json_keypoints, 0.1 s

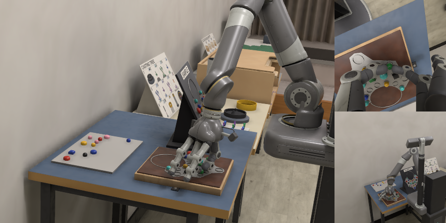R 339 301 885, 6 13 -99, 42 90 14, 8, tips 0 -18 158, 30 111 167, 0 13 161, -30 110 167. Camera 74 1777 1525, 24 -93 -29, -96 -28 8
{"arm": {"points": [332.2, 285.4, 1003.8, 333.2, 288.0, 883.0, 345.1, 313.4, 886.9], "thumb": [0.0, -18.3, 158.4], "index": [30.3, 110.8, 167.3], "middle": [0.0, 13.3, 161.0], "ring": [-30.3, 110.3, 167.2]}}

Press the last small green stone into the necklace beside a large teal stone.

{"arm": {"points": [332.3, 285.2, 1003.8, 335.2, 291.7, 883.6, 343.5, 309.7, 886.4], "thumb": [0.0, -15.5, 157.2], "index": [30.3, 111.4, 167.2], "middle": [0.0, 8.4, 158.6], "ring": [-30.3, 110.4, 167.1]}}
